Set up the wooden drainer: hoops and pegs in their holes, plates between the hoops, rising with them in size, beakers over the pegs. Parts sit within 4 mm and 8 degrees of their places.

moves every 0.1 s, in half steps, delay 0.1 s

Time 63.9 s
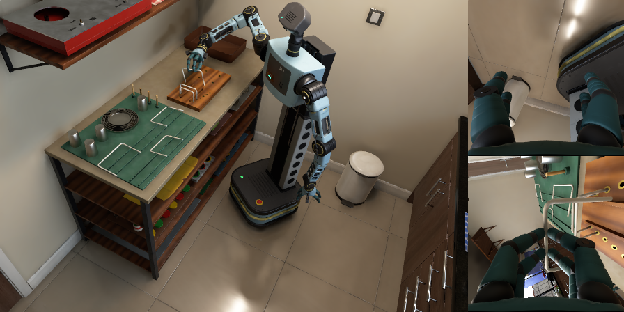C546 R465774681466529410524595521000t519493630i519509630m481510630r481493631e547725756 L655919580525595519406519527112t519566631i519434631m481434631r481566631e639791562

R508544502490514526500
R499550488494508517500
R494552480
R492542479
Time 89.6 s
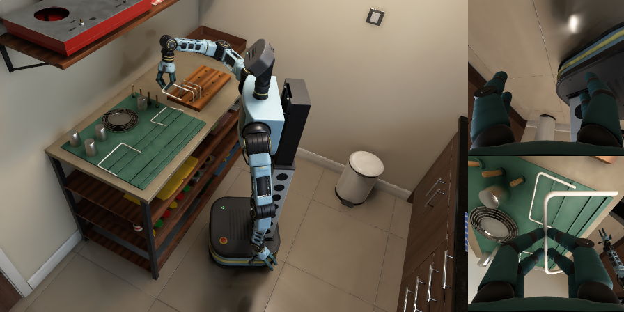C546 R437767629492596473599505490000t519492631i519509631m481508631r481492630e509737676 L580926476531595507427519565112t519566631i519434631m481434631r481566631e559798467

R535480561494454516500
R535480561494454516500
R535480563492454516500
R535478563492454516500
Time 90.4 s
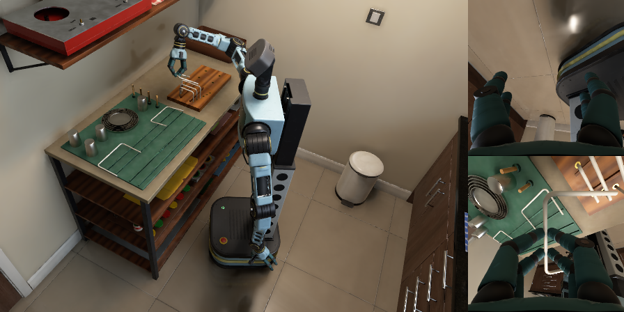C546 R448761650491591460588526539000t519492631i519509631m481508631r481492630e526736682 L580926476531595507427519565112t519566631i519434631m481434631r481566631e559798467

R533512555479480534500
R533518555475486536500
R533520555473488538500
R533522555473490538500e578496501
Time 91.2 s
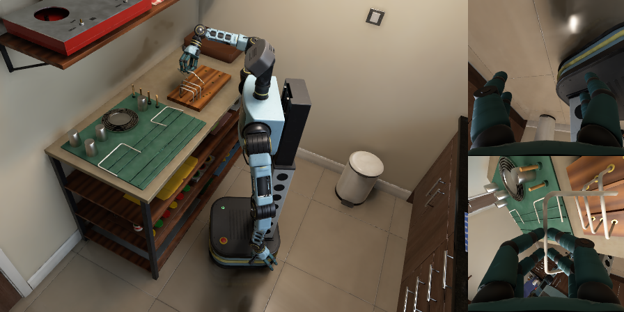C546 R459767669465564432558572538000t519492631i519509631m481508631r481492630e551734683 L580926476531595507427519565112t519566631i519434631m481434631r481566631e559798466

R529524554473488538500
R529524554473488538500
R529524554473488538500
R529524554473488538500
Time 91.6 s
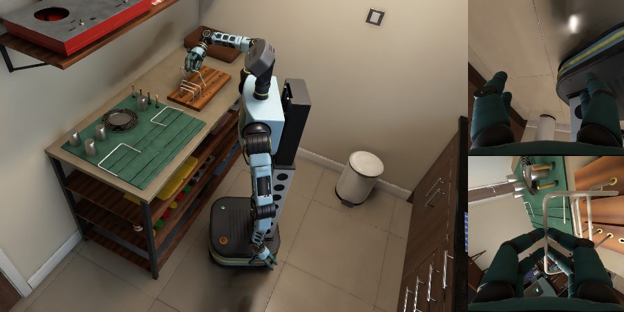C546 R463770677459546422541586530000t519492631i519509631m481508631r481492630e552736683 L580926476531595507427519565112t519566631i519434631m481434631r481566631e559798466

R529526552473488538500
R527528548475488536500
R519530536479492530500
R510534520484494524500
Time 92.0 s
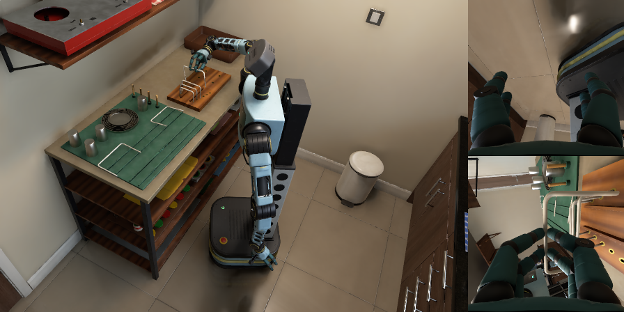C546 R468775686456522413517597516000t519492631i519509631m481508631r481492630e545739684 L580926476531595507427519565112t519566631i519434631m481434631r481566631e559798466

R502542498
R494546482
R492538478
R494528482500498500500
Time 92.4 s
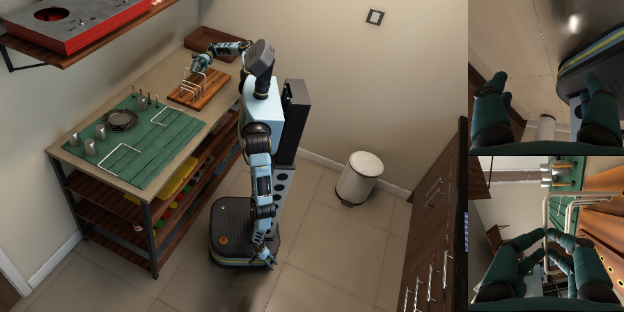C546 R468782685457516411510599512000t519492631i519509631m481508631r481492630e540740684 L580926476531595507427519565112t519566631i519434631m481434631r481566631e559798466

hold
hold
hold
hold
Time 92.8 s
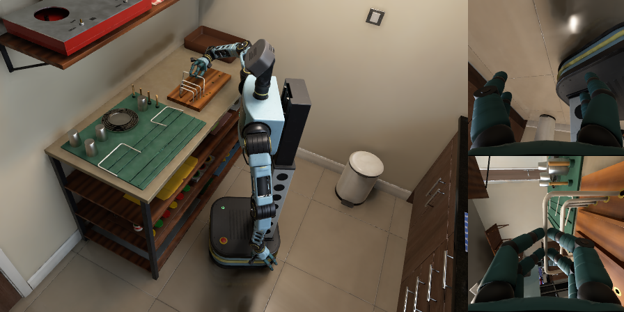C546 R467784684457516411510599512000t519492631i519509631m481508631r481492630e538741684 L580926476531595507427519565112t519566631i519434631m481434631r481566631e559798466

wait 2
R500498496
hold
R500498496
hold
Rt500509496i500482491
hold
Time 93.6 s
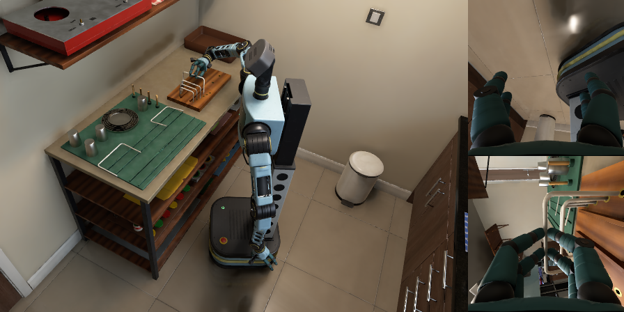C546 R467784684457516411510599512000t519492631i519509631m481508631r481492630e538741684 L580926476531595507427519565112t519566631i519434631m481434631r481566631e559798466

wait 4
R500500498
R500504498
R502506498
R502508498
R502506498
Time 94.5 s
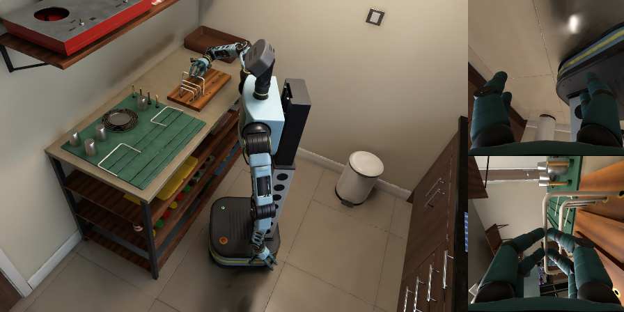C546 R467785684457516411510599512000t519492631i519509631m481508631r481492630e538741684 L580926476531595507427519565112t519566631i519434631m481434631r481566631e559798466

R500504496
R500502496
R500502494
R500502496
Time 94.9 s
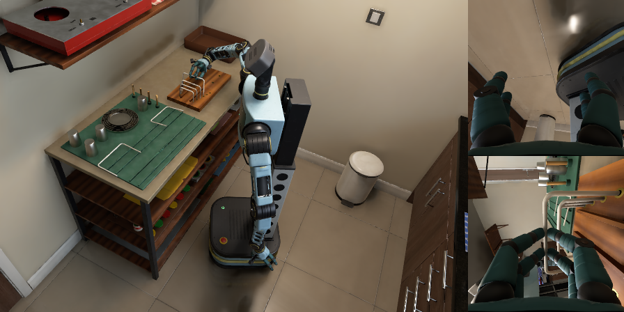C546 R467786683457516411510599512000t519492631i519509631m481508631r481492630e537741684 L580926476531595507427519565112t519566631i519434631m481434631r481566631e559798466

R498502496
R498502494502500500500
R498504492506500500500
R498504492508500498500
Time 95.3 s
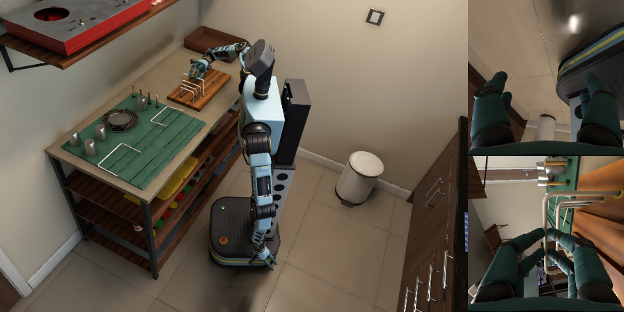C546 R467787683457517411510598514000t519492631i519509631m481508631r481492630e537741684 L580926476531595507427519565112t519566631i519434631m481434631r481566631e559798466

R500504494
hold
R502504498
R502506498
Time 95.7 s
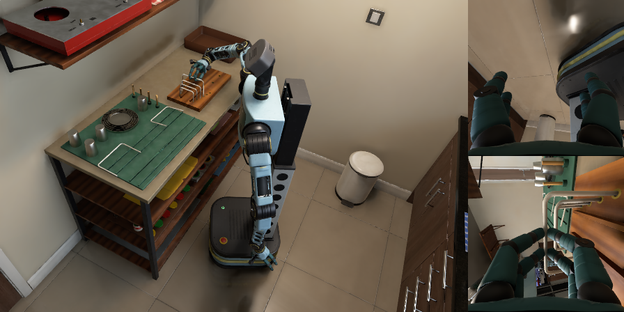C546 R467788682457519412511598516000t519492631i519509631m481508631r481492630e538741684 L580926476531595507427519565112t519566631i519434631m481434631r481566631e559798466

R502508498502500502500
R504510496
R504512496502500504500
R504512496
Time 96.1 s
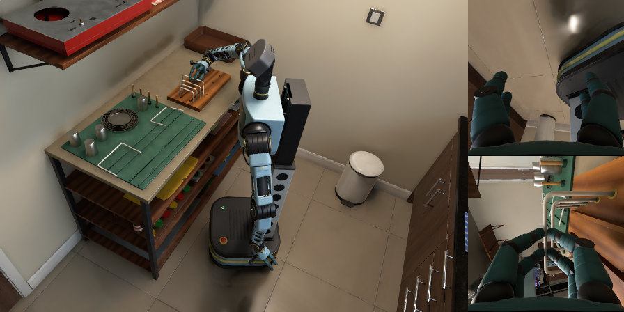C546 R467790682457519412510598517000t519492631i519509631m481508631r481492630e538741684 L580926476531595507427519565112t519566631i519434631m481434631r481566631e559798466

R504512496502500504500
R504510498
hold
hold
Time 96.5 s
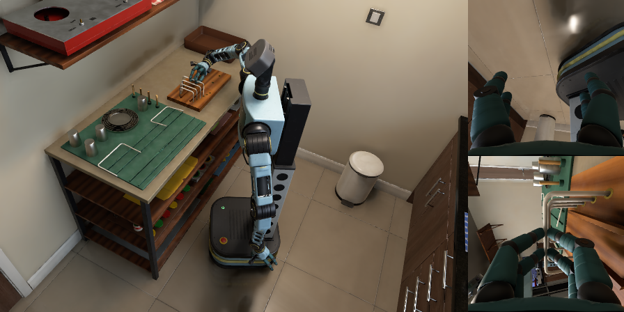C546 R467792682457519412509598517000t519492631i519509631m481508631r481492630e537741684 L580926476531595507427519565112t519566631i519434631m481434631r481566631e559798466

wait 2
Rt500505498i500490496m500491496r500508497
Rt500501500i500500499m500501500r500501500
Rt500498500i500502500m500502500r500498500
Rt500496500i500504500m500504500r500496500
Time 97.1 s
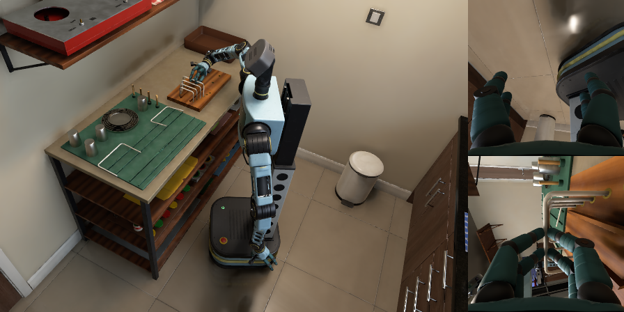C546 R467792682457519412509598517004t519491631i519511631m481511631r481491631e537741684 L580926476531595507427519565112t519566631i519434631m481434631r481566631e559798466

Rt500491500i500507500m500507500r500491500
Rt500492500i500507500m500507500
Ri500505500r500495500
Ri500502500m500502500
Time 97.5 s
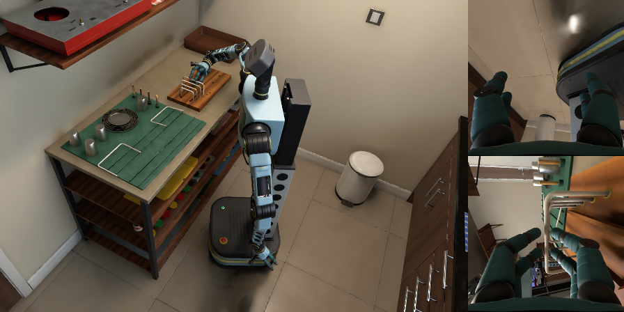C546 R467792682457519412509598517018t519483631i519517631m481517631r481483631e537741684 L580926476531595507427519565112t519566631i519434631m481434631r481566631e559798466

hold
hold
R504498504
R510498518
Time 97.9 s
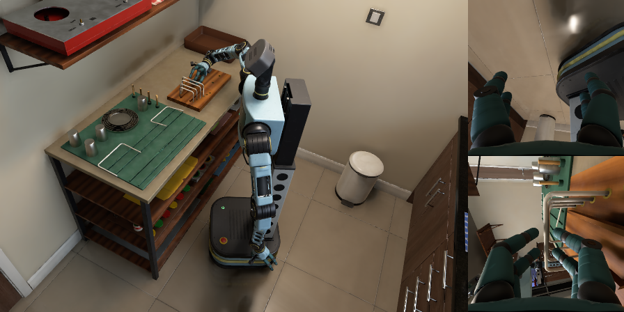C546 R467792682457519412509598517020t519482631i519518631m481518631r481482631e537741684 L580926476531595507427519565112t519566631i519434631m481434631r481566631e559798466

R517488532
R521468544
R519446540502500498500
R512428528504502494500
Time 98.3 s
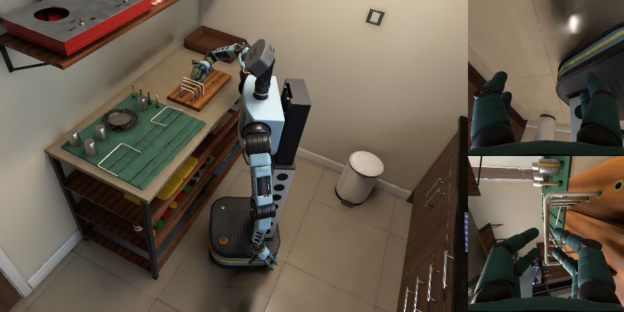C546 R470789688457520412509598518020t519482631i519518631m481518631r481482631e537741684 L580926476531595507427519565112t519566631i519434631m481434631r481566631e559798466

R500432504508508486500
R484448480514512478500e566486499
R471466464519516470500e566488497
R463478455523518466500
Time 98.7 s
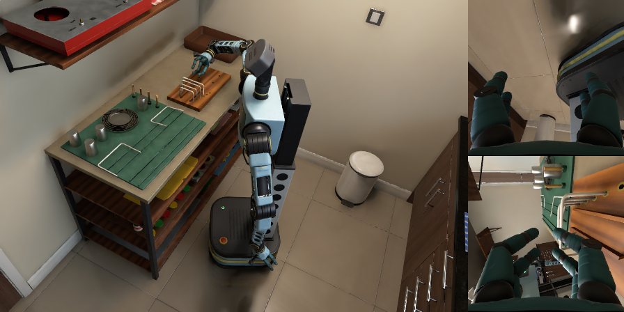C546 R469779687455531416521595523020t519482631i519518631m481518631r481482631e546739684 L580926476531595507427519565112t519566631i519434631m481434631r481566631e559798466

R461482451525520464500
R461484449527520464500
R461484449525520464500
R459486447525520464500
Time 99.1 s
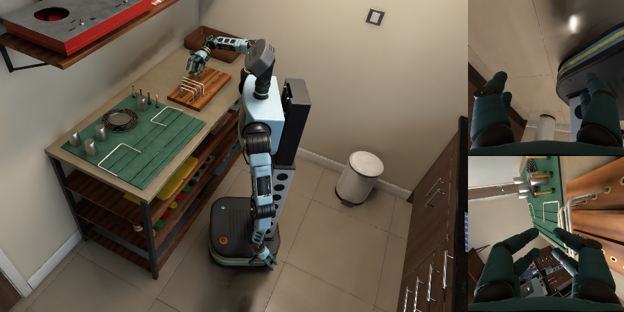C546 R463777681455549425541585532020t519482631i519518631m481518631r481482631e552736683 L580926476531595507427519565112t519566631i519434631m481434631r481566631e559798467

R459488447525522464500
R459488447525522464500
R459486447525520464500
R459486447525520464500
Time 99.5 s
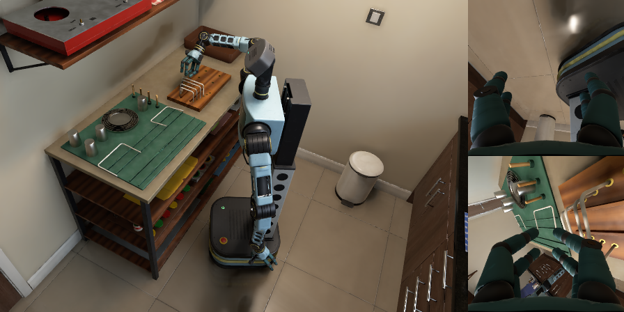C546 R456776673460568439562569537020t519482631i519518631m481518631r481482631e550734683 L580926476531595507427519565112t519566631i519434631m481434631r481566631e559798467

R457488447525520464500
R457488447525522464500
R459490447523522464500
R459494447521524464500
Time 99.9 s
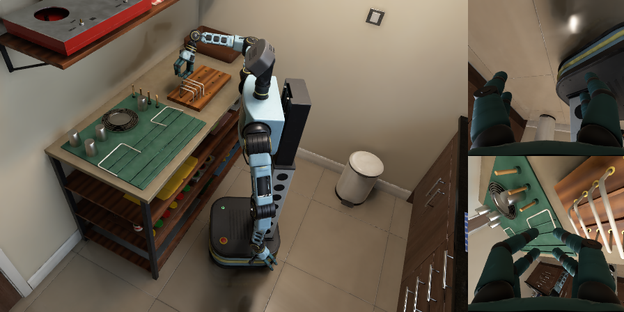C546 R448774664472585455581546537020t519482631i519518631m481518631r481482631e539735684 L580926476531595507427519565112t519566631i519434631m481434631r481566631e559798467

R461502449519526464500
R463510449515530466500
R463514449513534468500
R463518449513536470500
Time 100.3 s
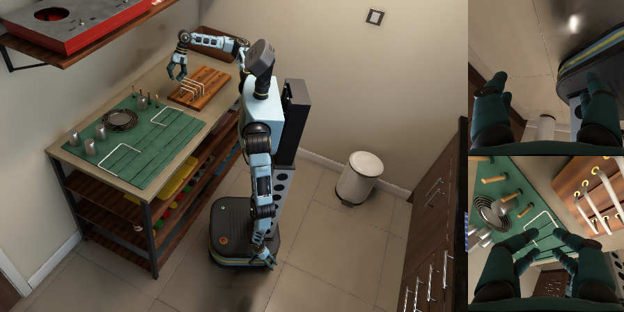C546 R442775657483593466592527528020t519482631i519518631m481518631r481482631e525738682 L580926476531595507427519565112t519566631i519434631m481434631r481566631e559798467

R465518449513536470500
R465520451511536468500
R465520451511536468500e419504461
R465520451511536470500
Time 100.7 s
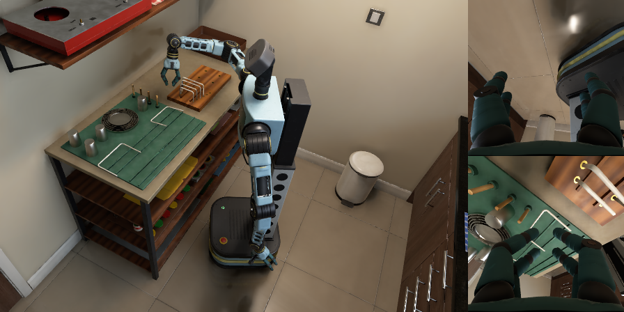C546 R436779649495597474599508509020t519482631i519518631m481518631r481482631e511740677 L580926476531595507427519565112t519566631i519434631m481434631r481566631e559798467

R465520449513536470500
R465520451513534470500
R465520451513534470500
R465520451511536470500
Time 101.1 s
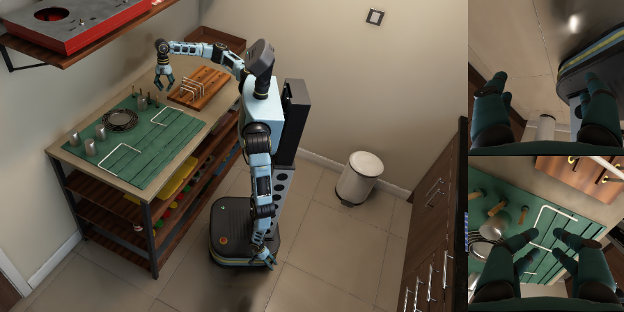C546 R430782641509598481599489489020t519482631i519518631m481518631r481482631e497740668 L580926476531595507427519565112t519566631i519434631m481434631r481566631e559798467

R465522451511536470500
R467522451511536470500
R469526455512532472500
R473534460510526476500
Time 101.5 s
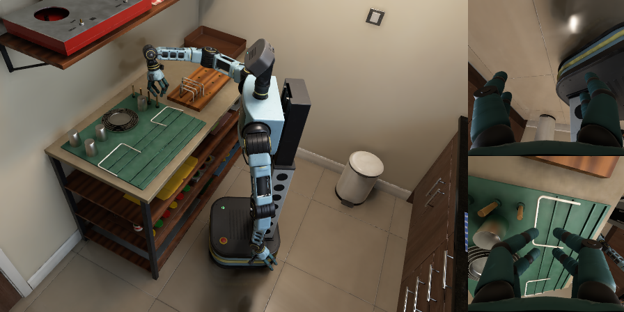C546 R424786633523596483591473468020t519482631i519518631m481518631r481482631e485741655 L580926476531595507427519565112t519566631i519434631m481434631r481566631e559798467

R482546472508520482500
R492558484
R498558494
R500546500
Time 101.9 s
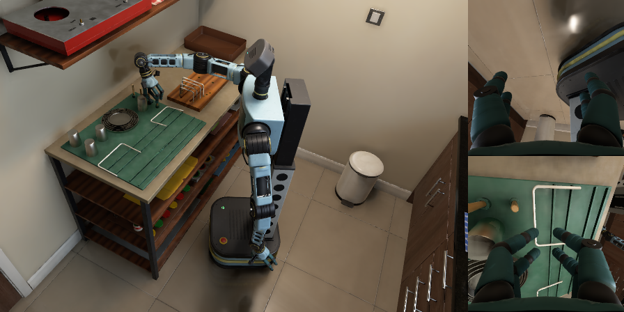C546 R421795629531594484583465457020t519482631i519518631m481518631r481482631e480743646 L580926476531595507427519565112t519566631i519434631m481434631r481566631e559798467

R502530500
R502514500
hold
hold
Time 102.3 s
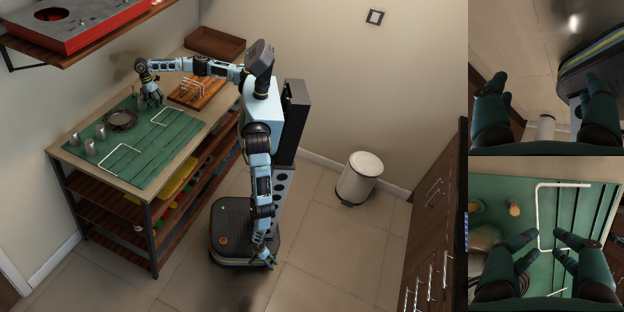C546 R421799629531594484583465457020t519482631i519518631m481518631r481482631e480745646 L580926476531595507427519565112t519566631i519434631m481434631r481566631e559798467

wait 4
R504498502
hold
hold
R502500500
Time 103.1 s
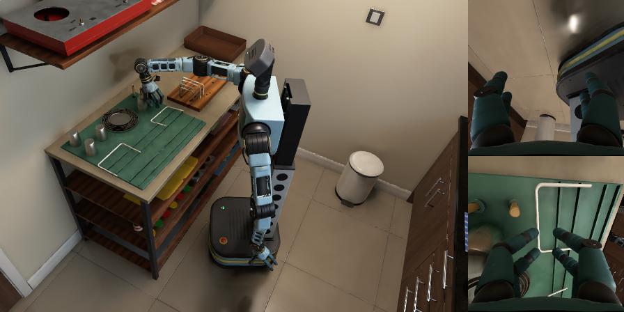C546 R421799629531594484584466457020t519482631i519518631m481518631r481482631e481745646 L580926476531595507427519565112t519566631i519434631m481434631r481566631e559798467

hold
hold
hold
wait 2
R510518506500502500500t500501499i500497499m500497499r500502499
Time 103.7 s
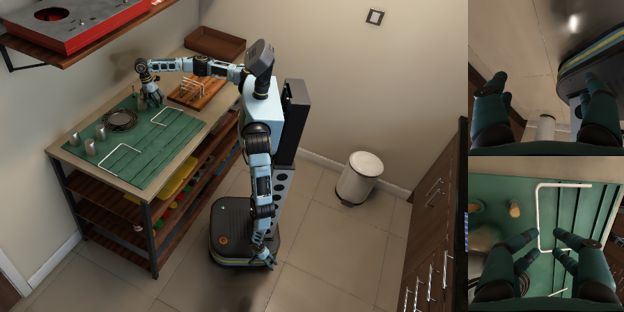C546 R421799629531594484584466457020t519482631i519518631m481518631r481482631e480745646 L580926476531595507427519565112t519566631i519434631m481434631r481566631e559798467

R518538510t500505498i500491497m500491497r500508497
R518560510t500501500i500498499m500497499r500502499
R512566506t500504499i500493498m500493498r500507498
R506558502t500500502i500502502m500502502r500499502
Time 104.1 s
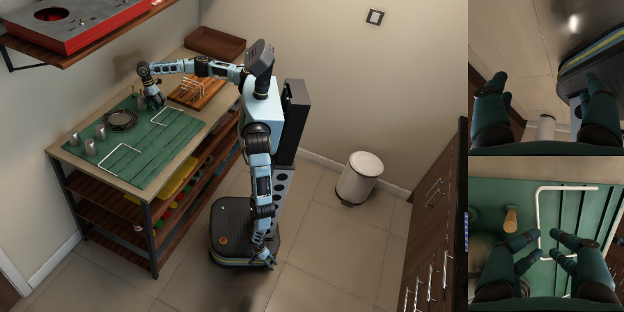C546 R423809630531594484583465457010t519486630i519512629m481511629r481488629e482749648 L580926476531595507427519565112t519566631i519434631m481434631r481566631e559798467

R504540500t500501500i500498500m500498500r500502500
R510522494t500498501i500503502m500503502r500497502
R520510492t500500501i500502501
R528502488t500500501
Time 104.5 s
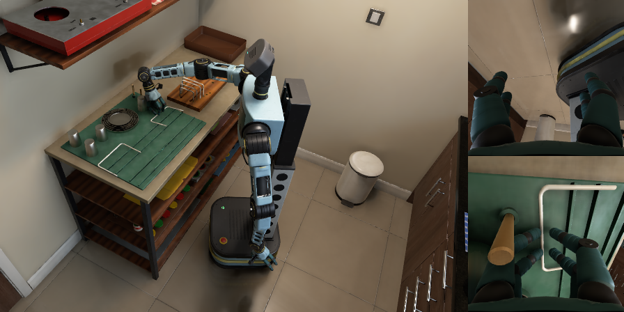C546 R424813629531594484583465457013t519485631i519514631m481513631r481486631e483751649 L580926476531595507427519565112t519566631i519434631m481434631r481566631e559798467

R530498487
R532498485m500501500
R530500485500500500500r500499500
R522500490
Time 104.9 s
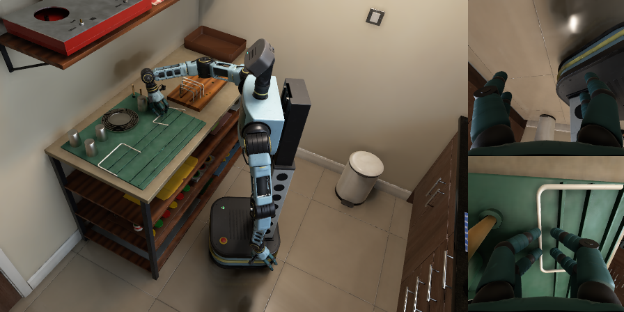C546 R429813627530594484583466456013t519485632i519514631m481514631r481485631e486751654 L580926476531595507427519565112t519566631i519434631m481434631r481566631e559798467

hold
R498498502t500500499
R490500506500500502500
R488500506506500510500
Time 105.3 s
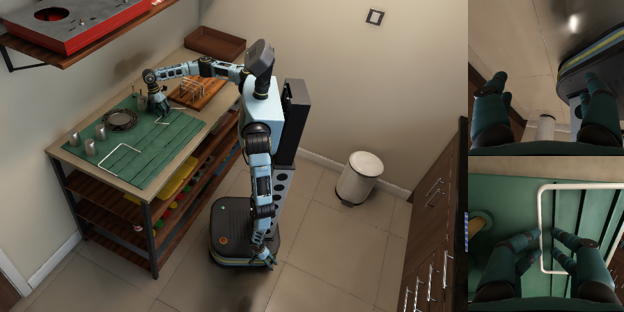C546 R429813627530594484583466456013t519485631i519514631m481515631r481485631e487751654 L580926476531595507427519565112t519566631i519434631m481434631r481566631e559798467

R494500504510500520500
R500500502514500528500
R502502500515500530500
R502500500510500524500
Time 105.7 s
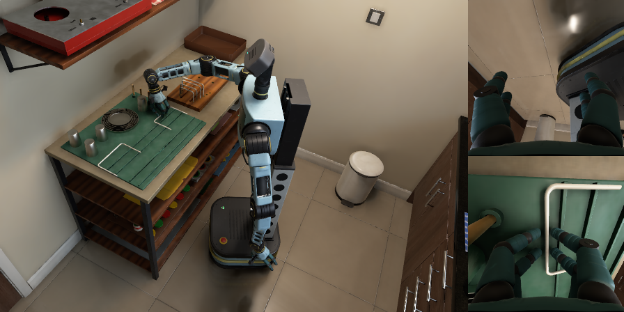C546 R428814628516598492587482454013t519485631i519514631m481515631r481485631e490751659 L580926476531595507427519565112t519566631i519434631m481434631r481566631e559798467

R502500500
hold
hold
hold
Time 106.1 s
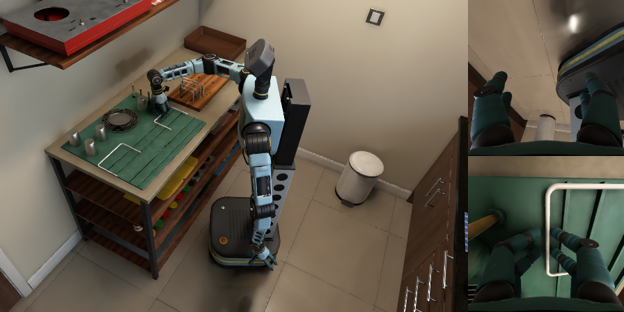C546 R428814628512599494588486454013t519485631i519514631m481515631r481485631e492750661 L580926476531595507427519565112t519566631i519434631m481434631r481566631e559798467

Rt500504501i500495500m500495500r500505500
hold
Rt500504500i500495500m500495500r500505500
Rt500506500i500495500m500494500r500505500
Rt500506500i500495500m500494500r500505500
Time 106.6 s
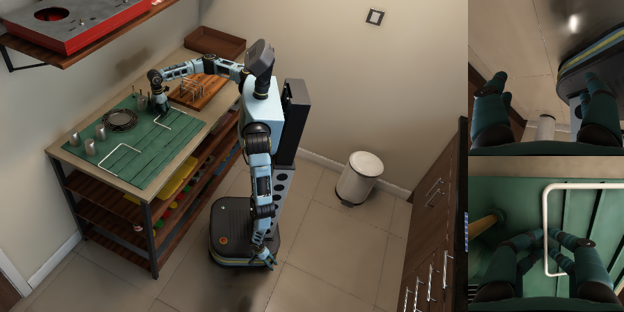C546 R428814628512599494588486454004t519490631i519510631m481510632r481490631e492750661 L580926476531595507427519565112t519566631i519434631m481434631r481566631e559798467

Rt500502499i500497499m500496499r500503499
Rt500505496i500489494m500490494r500510495
Rt500509495i500483491m500483491r500516492
Rt500511494i500482490m500482490r500518490
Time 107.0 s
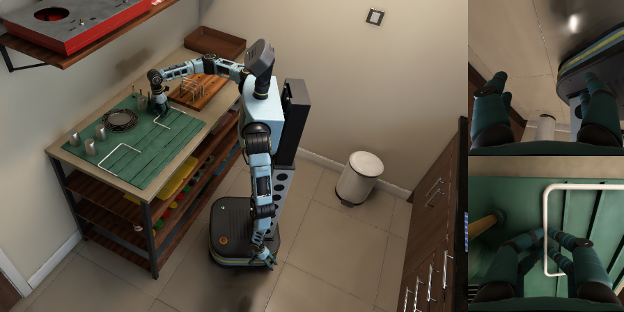C546 R428814628512599494588486454002t519491631i519508631m481508631r481491631e492750661 L580926476531595507427519565112t519566631i519434631m481434631r481566631e559798467

Rt500511495i500484492m500483491r500517491
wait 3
R502496500
R502492500
R502486500
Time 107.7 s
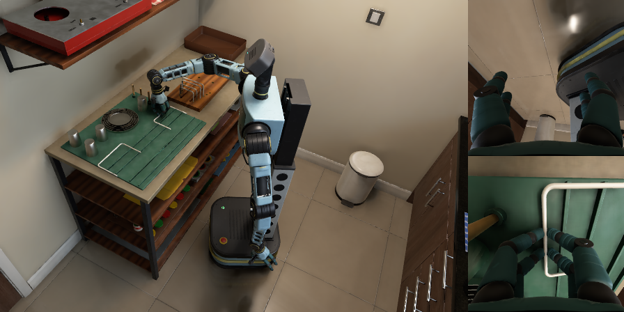C546 R428813628512599494588486454000t519491630i519508631m481508631r481491631e492750661 L580926476531595507427519565112t519566631i519434631m481434631r481566631e559798467

R502478500
R502472500
R502468500
R502468500
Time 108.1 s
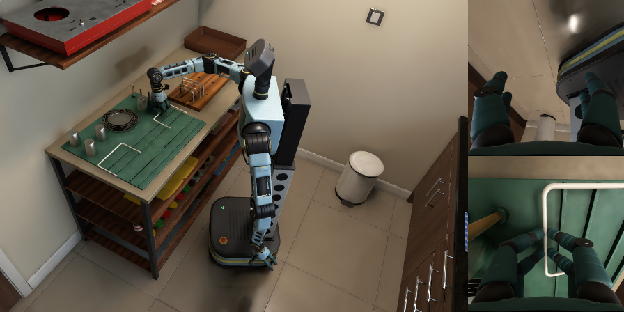C546 R428809628512599494588486454000t519491630i519508631m481508631r481491631e492749661 L580926476531595507427519565112t519566631i519434631m481434631r481566631e559798467

R502472498
R502480498
hold
hold
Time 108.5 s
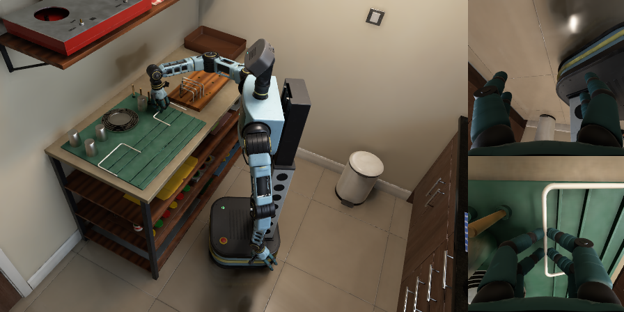C546 R428806628512599494588486454000t519491630i519508631m481508631r481491631e492748662 L580926476531595507427519565112t519566631i519434631m481434631r481566631e559798467

hold
hold
R502472500
R502444502
R506416506500496500500
